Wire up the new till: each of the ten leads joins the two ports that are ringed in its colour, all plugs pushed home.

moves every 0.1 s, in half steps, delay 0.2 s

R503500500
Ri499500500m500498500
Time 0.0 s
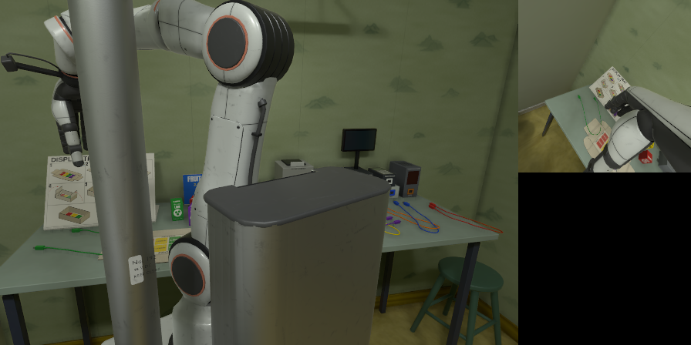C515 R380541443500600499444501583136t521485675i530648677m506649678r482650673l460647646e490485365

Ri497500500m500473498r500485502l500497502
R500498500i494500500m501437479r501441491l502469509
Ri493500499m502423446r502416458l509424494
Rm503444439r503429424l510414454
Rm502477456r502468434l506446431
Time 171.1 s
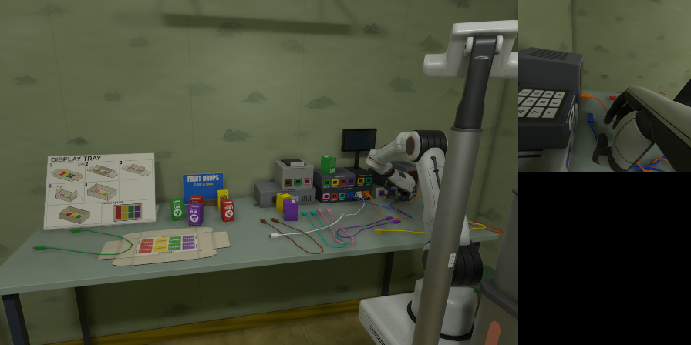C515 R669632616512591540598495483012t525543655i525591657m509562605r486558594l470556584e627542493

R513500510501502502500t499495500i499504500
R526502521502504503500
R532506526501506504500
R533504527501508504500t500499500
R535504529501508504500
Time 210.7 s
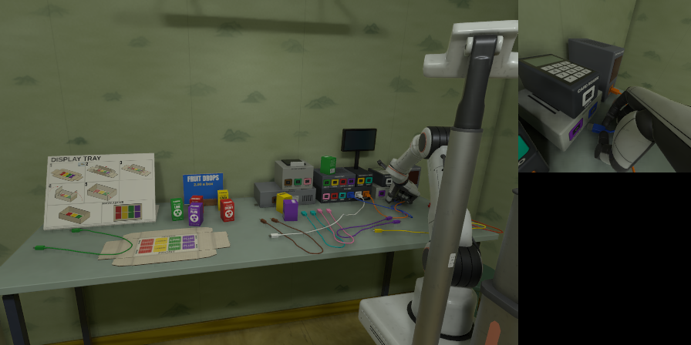C515 R669640621487591540593497537001t524549654i527579657m509564589r485561579l469560572e634539488

R514480482499528506500
R509486488500522503500
R506490495500514503500
R503496500t504524488i505475484
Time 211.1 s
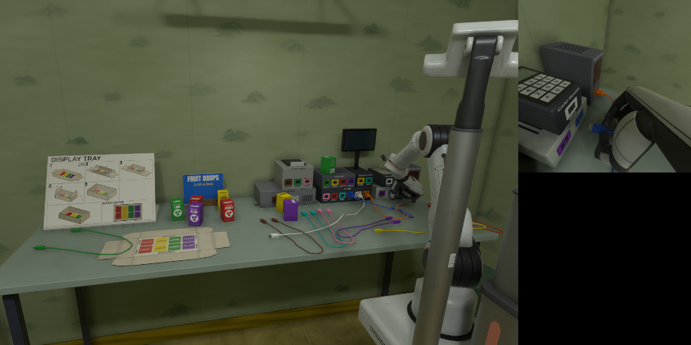C515 R672636617491590542598501519001t524549654i527579657m509564589r485561579l469560572e632537485

R501498502t504526486i505473482
R498498501t504523489i505477485r500501499l500500499
Rt503519491i504480488m500501498r500501497l500501498
Rt502514494i503484491m500501497
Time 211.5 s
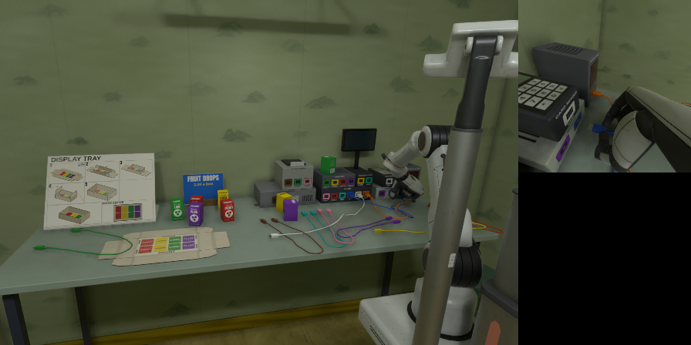C515 R672635617493590543599502513001t524549654i526579658m509564589r485561579l469560572e632537486

Rt502513495i503486493m500501499r500501499
Rm500500501r500500501l501499501
R500498500
R502498509502500499500
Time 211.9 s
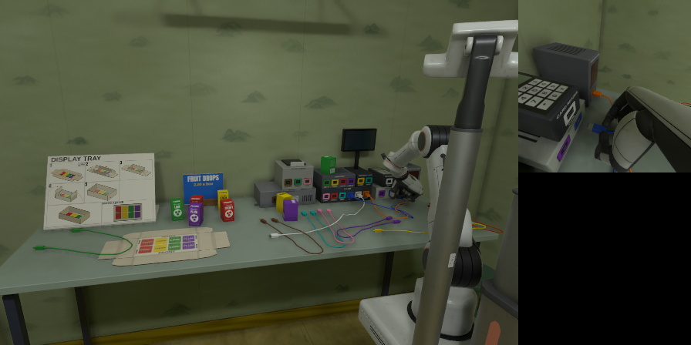C515 R672635617493590543599502513002t524549654i526579658m509565586r485562577l468561570e632538486

R502496519504502499500
R500496520
R499496518
R497498515
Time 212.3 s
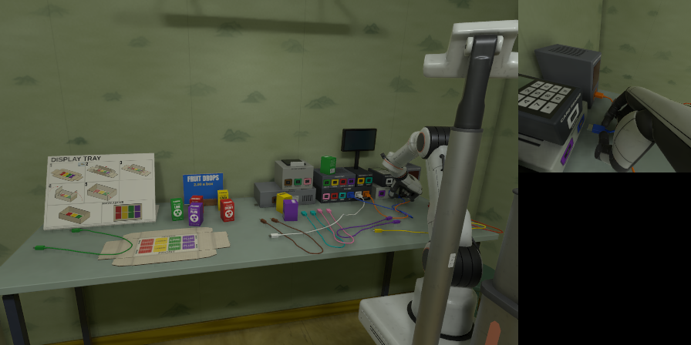C515 R673635620493589544599501512002t524549654i527579658m509565588r486562579l468560571e632539488

R496498511
R497496510
R499496508
R498498504
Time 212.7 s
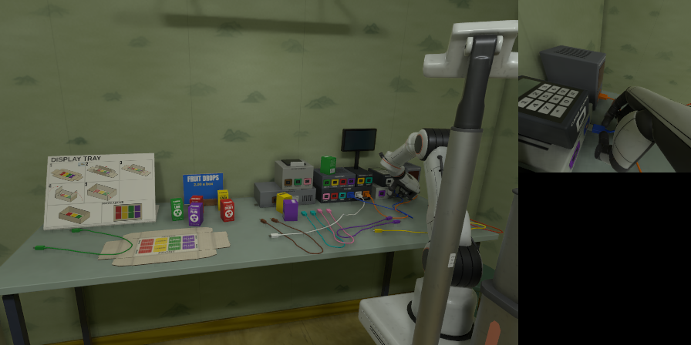C515 R672634624493589544599501512002t524549654i527579658m509565588r486562579l468560571e632541490

R497498502t503515493i502483490m500499501l501500501
Rt504518492i503481488r500500501
R498500504t505521490i504479486
Rt505523489i505477485
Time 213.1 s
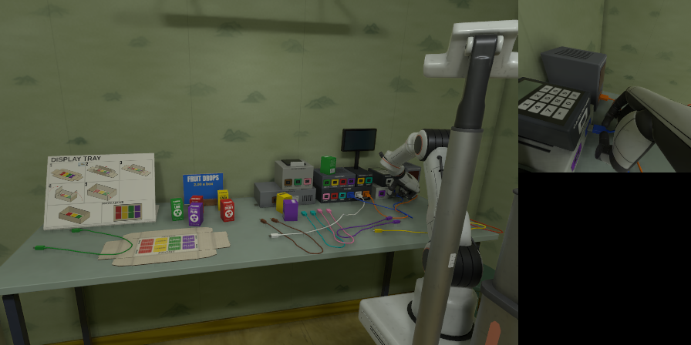C515 R672634624493589544599501512002t523549654i527579658m509564588r486562579l468560572e632541491

Rt506526487i506474483
Ri506473482
Rt506527486
hold
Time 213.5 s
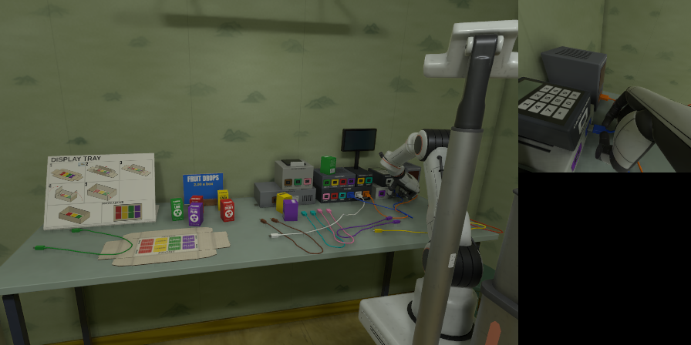C515 R672634624493589544599501512001t522549654i526579658m509564589r486562580l469560572e632541491

R495498504
hold
R497498500
R499498496
R496496495500504500500
R495496496500506500500
R496494498499506498500t505523489i505477485m500501499r500500499l500500499
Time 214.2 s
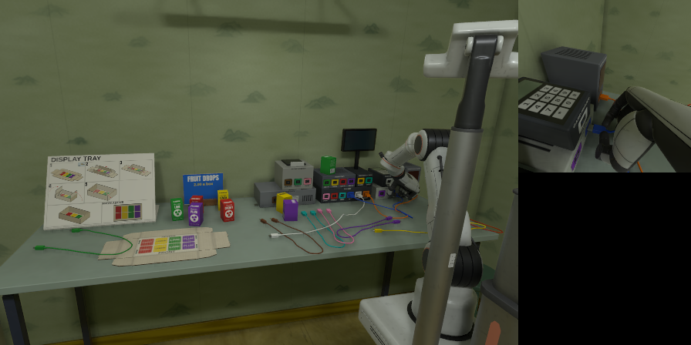C515 R672634624493589545599501512001t523549654i526579658m509564589r486562580l469560572e632541491

R496494498t505522490
R497496500t505524488i505475484
R498498501t506527486i506473482m500500501l501500500
R500498503
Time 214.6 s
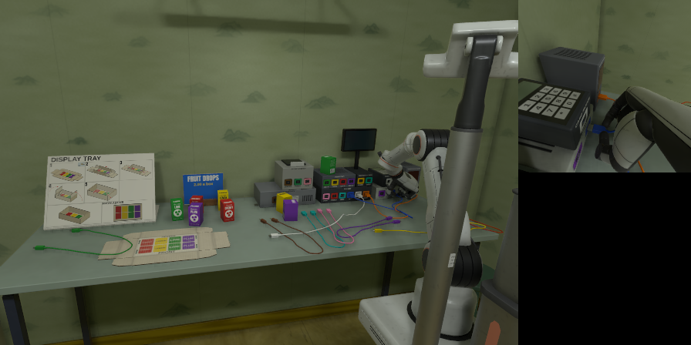C515 R671634624496590544600501509002t523549654i526579658m509564588r486561579l468560572e631541491

R499498506
R499498506
hold
hold
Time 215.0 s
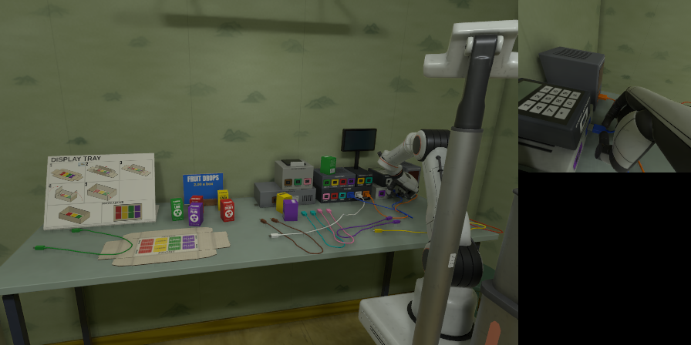C515 R671634624496590544600501508002t523549654i526579658m509565589r486561579l469560572e631542492

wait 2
R496496505
R497496502
R499496498
R500498497
R502502499500498500500
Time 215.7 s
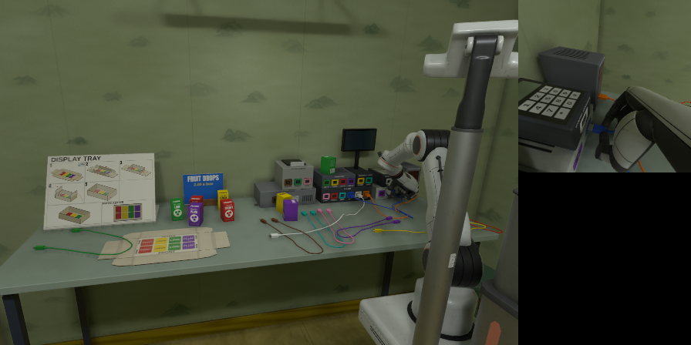C515 R671634624496590544600501508002t523549654i526579658m509565589r486561579l469560572e631542492

R504504499
R503504500
R501502502
Rt505523489i505477485m500500499
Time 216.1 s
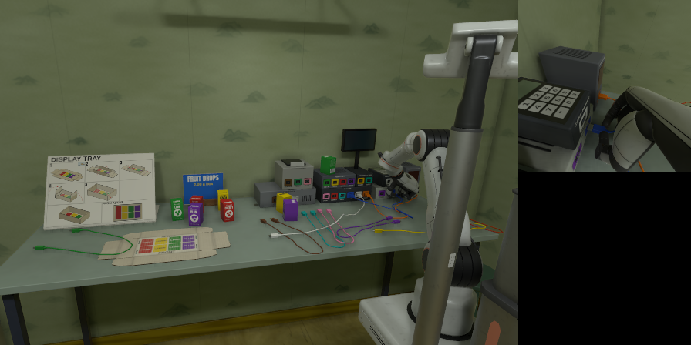C515 R672634624495589544600501509002t523549654i526579658m509565589r486561579l469560572e632541492

R500498500t504519491i504480488m500501498r499501498l500501499
R498496501t503515494i503484491m500501497
Rt503513495i503486492m500500499
R500496503t503514494i503485491m500499501r500500501l501499501
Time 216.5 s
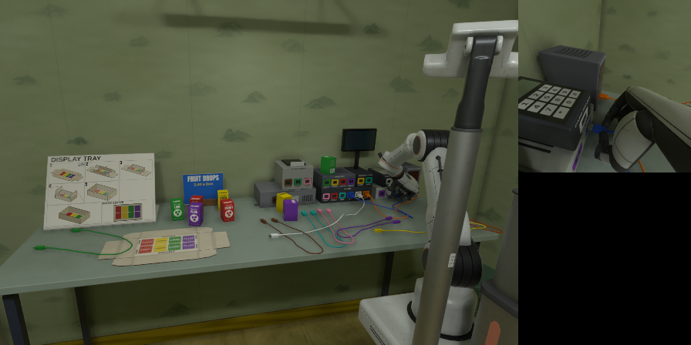C515 R672635624495589544600501509002t523549655i526579658m509565588r486562579l468560571e632542492

Rt504517492i504482489m500499502
R498498501t504520491i504480487
Rt505522490i505478486
Rt505525488i505476484m500500501
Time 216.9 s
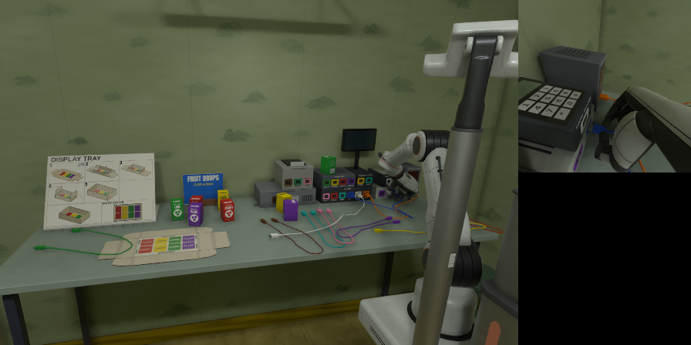C515 R672635625495590544600501509002t523548655i526579658m509564588r486562579l468560571e632542492

Rt505527486i506474482
R497496502
R496494505
R495494506500500503500
R494494509
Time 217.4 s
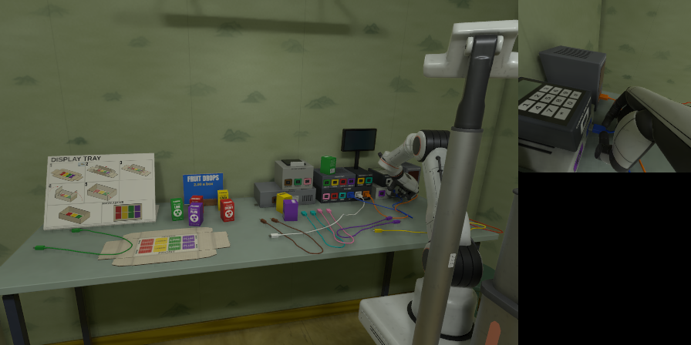C515 R672635625495589544600501509002t523549655i526579658m509564589r486562579l468560572e632542493

R496496508
R494496509
R496498511
R494498512
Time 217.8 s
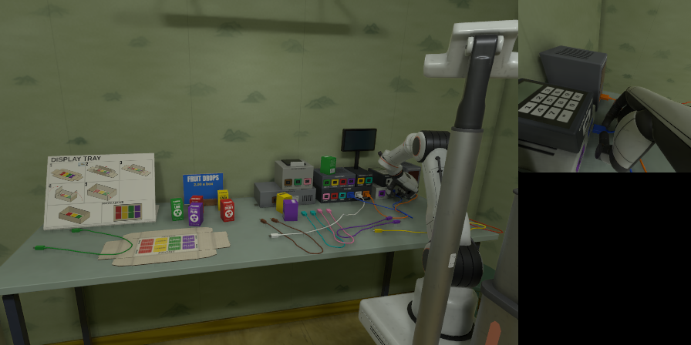C515 R672634626494590544600502509002t523549655i526579658m509564589r486562579l468560572e632543493

R494498512
R494498512
R493500510
R493500510
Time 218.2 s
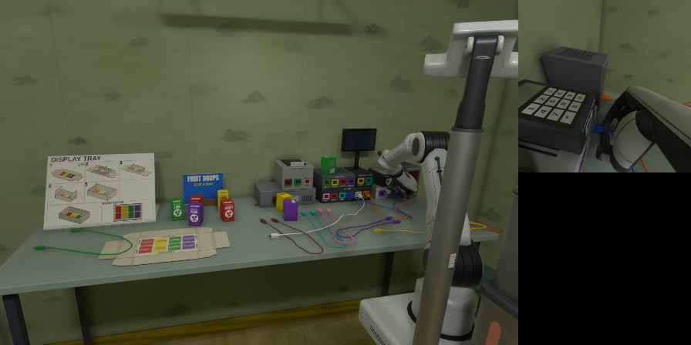C515 R672634627494590544600502509001t522549654i526579658m509564589r486562579l468560572e632543494

hold
hold
R496498505
R497498500
R498498497
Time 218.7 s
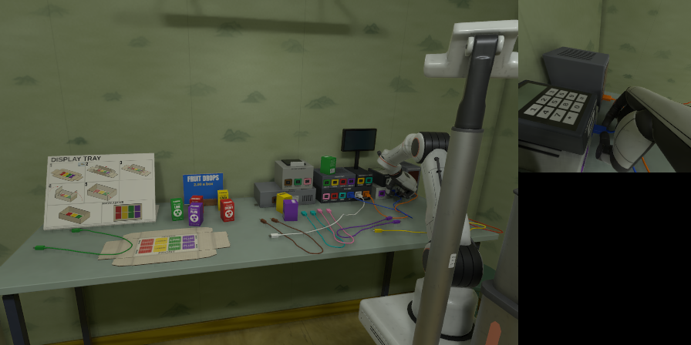C515 R671634628494590544600502509002t522549654i526579658m509564589r486562579l468560572e632544495

R496498495
R496498501
R496498508
R494498512
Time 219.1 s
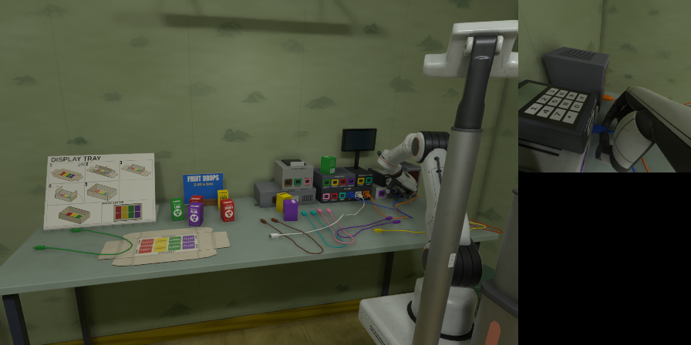C515 R671634627494589544600502509002t522549654i526579658m509564589r486562579l468560572e632543494

R492498516
hold
R494498515
hold
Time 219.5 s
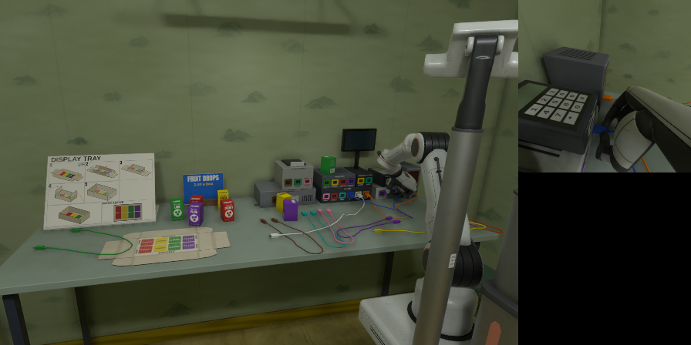C515 R671634628494590544600502508001t521549654i526579658m509564589r486562579l468560572e632544495

hold
R494498512500498497500t505520490i504479487
Rt502507497i502492496
R494498509t500499500i499500500
R494498509502498499500t501498500i499501500
R495496506t501497501i499502500
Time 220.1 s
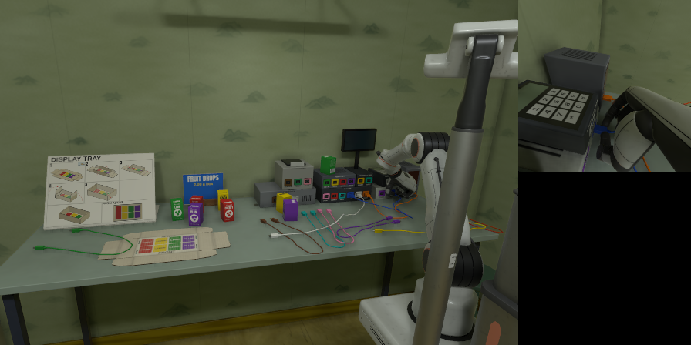C515 R671634628495590544600501508001t520549654i527579658m509564589r486562579l468560572e632544495

R498494501t501497500i500501499
R499482496t501494500i500505498m500499502r500499502l500499502
R501472492499498498500t502496500i499508497m500499508r501495505l502496504
R505462476499496498500t502499500i499507498m500499508r500497508l501498505
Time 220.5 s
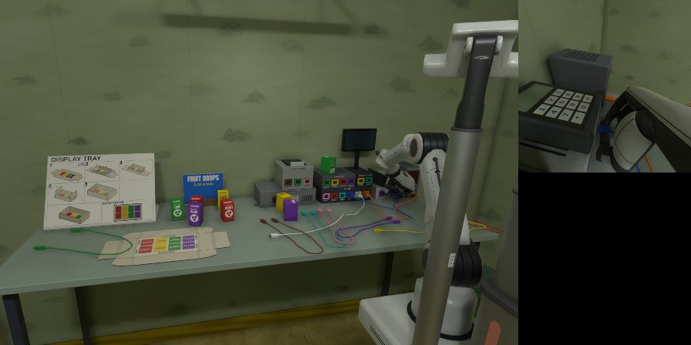C515 R670634630495589545600501509005t520547654i525583659m509564589r486562579l468560572e631545496

R508462464497494500500t503502501i500502500m500500509r500499505l501498508
R509468456496494498500m500499508r499502507l501499507
R509478456496492498500m500500503r500501505
R506488468i500499500m500500503r500500503
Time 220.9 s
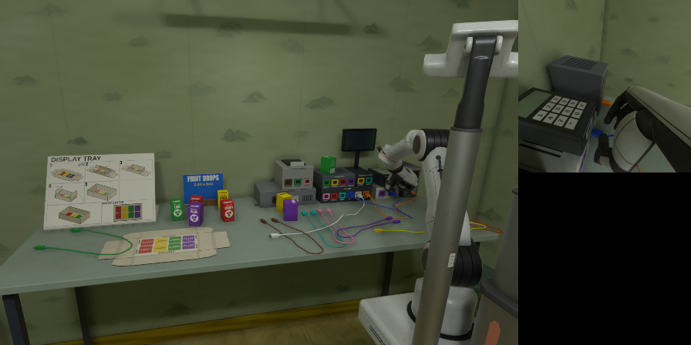C515 R671627626494590544599500512012t523544654i525590656m509563598r486558586l469557578e631540490

R504492482497496500500m500500503r500499502l500500502
R502498493m500500503r500499502l500500502
R502498496m500500502
Rm500500501r500499502
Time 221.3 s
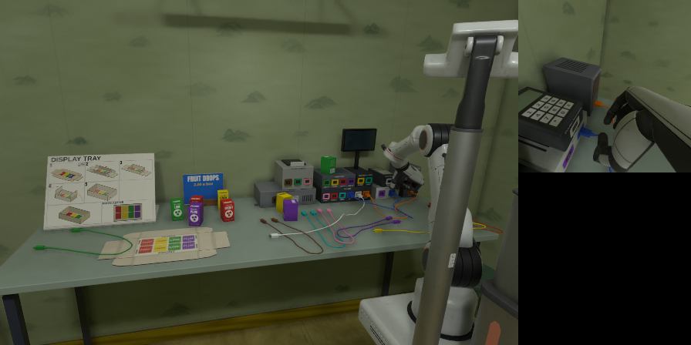C515 R672624619494591542599499516010t524545655i525589657m509562603r486559591l470555583e632536484

hold
R498498497500502500500t500499500
R492500489500510500500
R480502477500518500500
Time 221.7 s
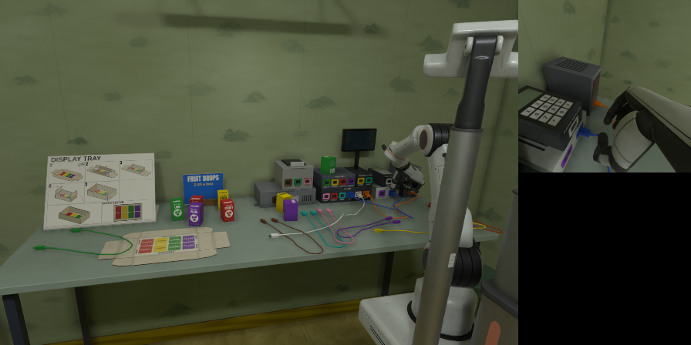C515 R673624618494591541599500516009t524545655i525589657m509562605r486557593l469555584e632536484

R469502466500526500500
R460502457501532502500
R454504450500536500500
R452504446498538501500
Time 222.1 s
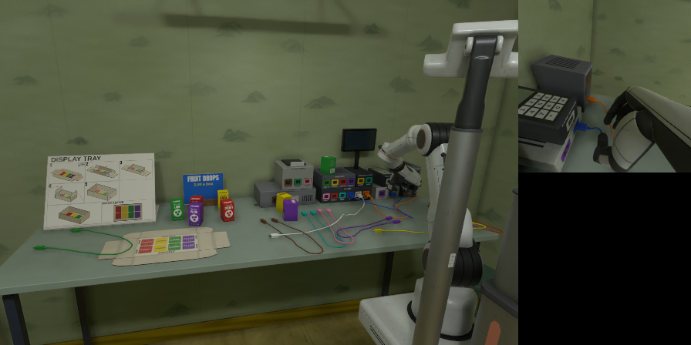C515 R669624614499591542600500504010t524544655i525589657m509562605r486557593l469555584e629535483

R452502446498538501500
R450502445498538501500
R450504445497536500500
R450504445498536501500
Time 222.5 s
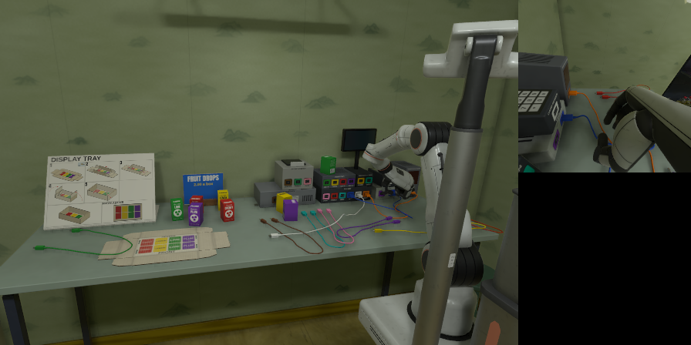C515 R659625602511590541596500474010t524544655i525589657m509562605r486557593l469555584e624534482

R450506445498538501500
R450508445497538502500
R449510446497538502500
R450508445498538501500
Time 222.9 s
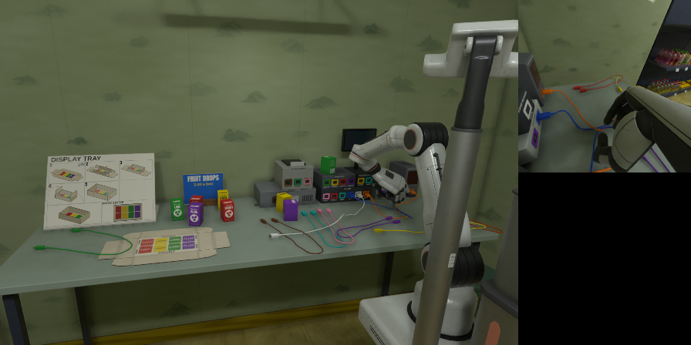C515 R649626590522590537586500448010t524544655i525589657m509562605r486557593l469555584e619535482

R450508445498538501500
R453510448497536500500
R456512453496536501500
R462512456494534499500
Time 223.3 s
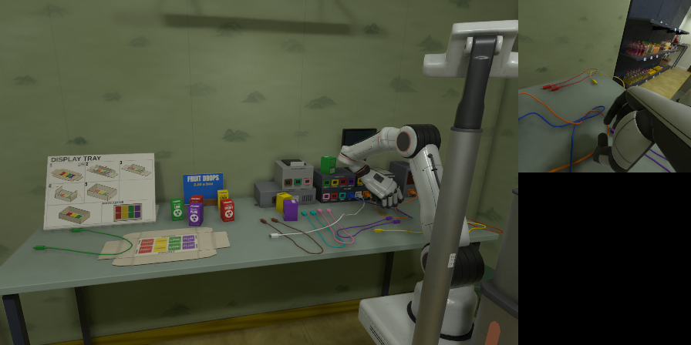C515 R639627578532590529568500427010t524544655i525589657m509562605r486557593l469555584e615537484

R469512463494528499500
R475512471494524499500
R481510479494518499500
R486508485496514498500
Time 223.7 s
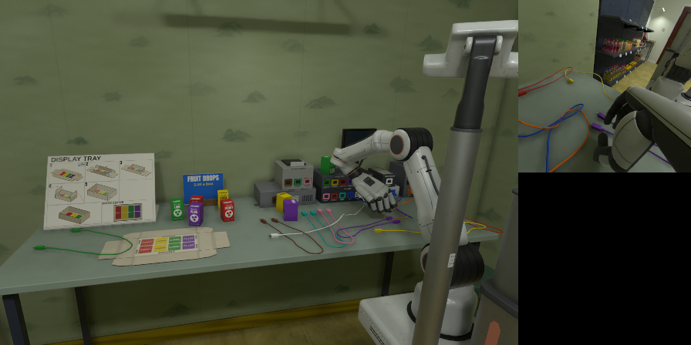C515 R632630569538590520552497414010t524544655i525589657m509562605r486557593l469555584e612540488

hold
hold
hold
hold
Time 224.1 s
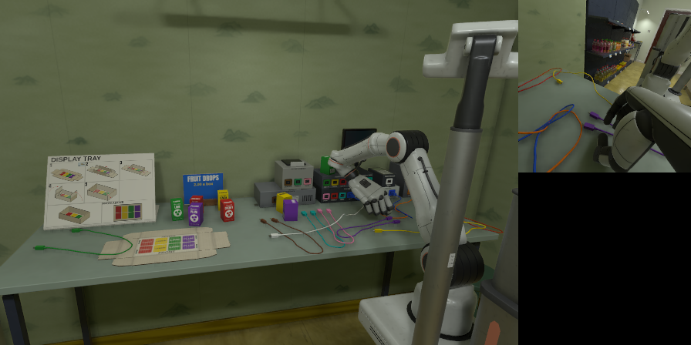C515 R629631566541590513542494410010t524544655i525589657m509562605r486557593l469555584e611543491

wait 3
R522506499498498501500
R539512498498496501500
R544516499501496502500
R540518500501496502500
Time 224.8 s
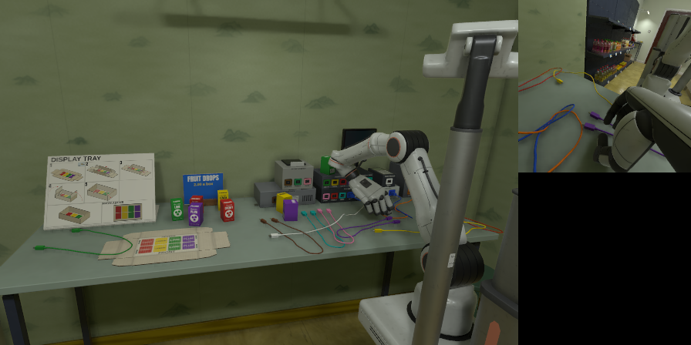C515 R631632566541590513543494410010t524544655i525589657m509562605r486557593l469555584e611542491

R526524501
R510526500
R502516499
hold
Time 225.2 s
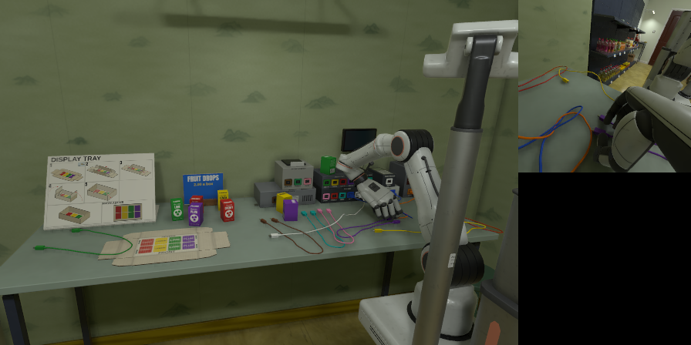C515 R639637566539591514545494411010t524544655i525589657m509562605r486557593l469555584e614542491

Ri499501501
Ri499502501
Rt500503500i500498501
Rt500505500i500496501
Rt500505500
R500502497t500504500i500495500
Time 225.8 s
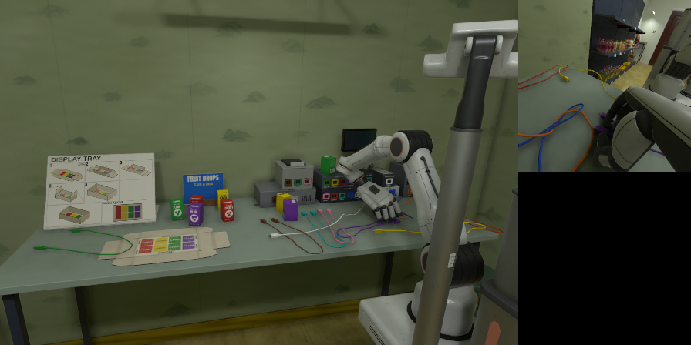C515 R639639567539591514545494411009t524544655i525588656m509562605r486557593l469555584e614542492

Rt500503500i500495500
Ri501495500
Rt500503499i500496500
Rt500500499i500499500
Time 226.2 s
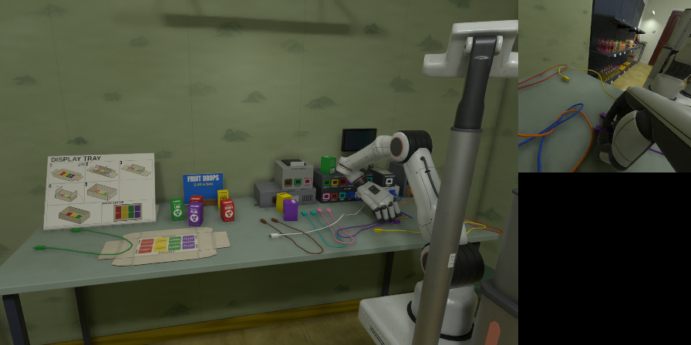C515 R639639566539591514545494411000t524550655i526581656m509562605r486557593l469555584e614543492

Rt500502498i500498498m500500499r500500499l501500499
Ri501497498m500500496r500500496l501501496
Rt501504499m500500495
Rm500500495r500500496l501500496
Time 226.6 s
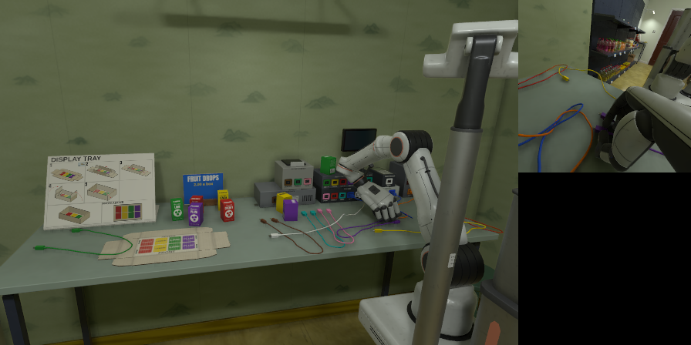C515 R639639566539591514545494411000t524551654i526580656m509562605r486557593l470555584e614542492

Ri500497499m500500496r500500496l500501497
Ri500496499m500500496r500501496l500501497
R500500500t500505498m500500496r500501496l500501497
R497500502i501495498m500500496r500501496l500501497
